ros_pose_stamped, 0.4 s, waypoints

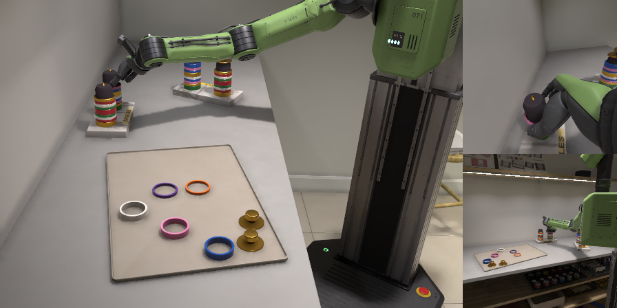R 400 -758 907, 36 -57 -74, -84 -54 0, 43, tips 15 7 125, 15 87 126, 6 43 72, -10 40 64. Base. Camera 1401 349 1450, -74 -49 -47, -57 82 5
pose: {position: {x: 0.4002, y: -0.7578, z: 0.9065}, orientation: {x: 0.818, y: -0.448, z: 0.317, w: 0.174}}
gripper: {position: 0.0428}
thumb: {thumb_x: 0.0153, thumb_y: 0.0074, thumb_z: 0.1245}
index: {index_x: 0.0150, index_y: 0.0870, index_z: 0.1257}
middle: {middle_x: 0.0061, middle_y: 0.0434, middle_z: 0.0718}
ring: {ring_x: -0.0099, ring_y: 0.0402, ring_z: 0.0641}
base: {forward: 0.0000, left: 0.0000, turn_left: 0.000}

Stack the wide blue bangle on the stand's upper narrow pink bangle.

pose: {position: {x: 0.3968, y: -0.7528, z: 0.9113}, orientation: {x: 0.812, y: -0.459, z: 0.314, w: 0.178}}
gripper: {position: 0.0426}
thumb: {thumb_x: 0.0154, thumb_y: 0.0079, thumb_z: 0.1245}
index: {index_x: 0.0150, index_y: 0.0858, index_z: 0.1257}
middle: {middle_x: 0.0061, middle_y: 0.0434, middle_z: 0.0738}
ring: {ring_x: -0.0099, ring_y: 0.0401, ring_z: 0.0651}
